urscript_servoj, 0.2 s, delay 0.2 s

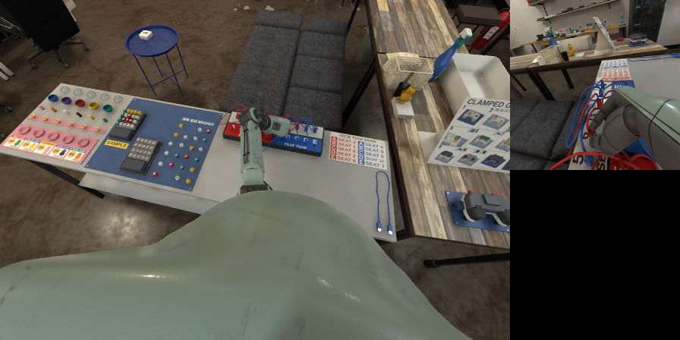R joints -16 27 66 -44 -74 134, 778 44 67, 68 5 -73, -8 -98 -15, 0, tips 11 40 148, 22 65 149, 8 54 76, -14 51 67. Torso joints 617. Base. Camera 90 14 848, 46 11 -88, 23 -97 0
servoj([-0.2823, 0.4729, 1.1583, -0.7653, -1.2894, 2.3354])
rq_move(255)
set_thumb([0.011, 0.040, 0.148])
set_index([0.022, 0.065, 0.149])
set_middle([0.008, 0.054, 0.076])
set_ring([-0.014, 0.051, 0.067])
set_torso([0.617])
set_base([0.000, 0.000, 0.0000])

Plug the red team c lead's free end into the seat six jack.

servoj([-0.3006, 0.4978, 1.0977, -0.7852, -1.3132, 2.4009])
set_thumb([0.022, 0.068, 0.139])
set_index([0.026, 0.043, 0.139])
set_base([0.000, 0.000, -0.0003])
